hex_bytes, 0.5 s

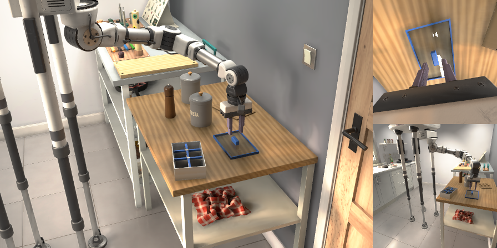R 158 798 1393, 0 100 0, -95 0 -32, 34. Base. Camera 864, -2 48 88, 100 4 0

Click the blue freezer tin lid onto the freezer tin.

80D8049BE800800800B13800800800
